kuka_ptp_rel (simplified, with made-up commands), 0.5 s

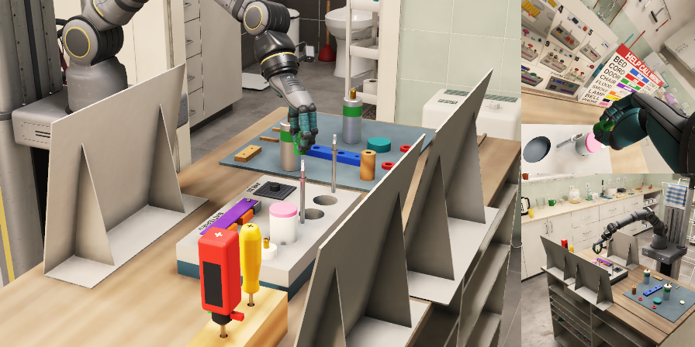R joints 0 41 -24 72 -2 34 28, 627 -190 219, 1 -1 -100, 76 -65 2, 14, tips 13 26 104, 20 52 105, 5 53 105. Torso joints 583. Base. Camera 1122 -1329 689, -41 82 -39, 90 44 -1

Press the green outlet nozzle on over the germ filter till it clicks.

PTP_REL {A1 19.89, A2 10.10, A3 14.50, A4 -7.77, A5 5.82, A6 -6.33, A7 -22.68}
GRIP(0.3)
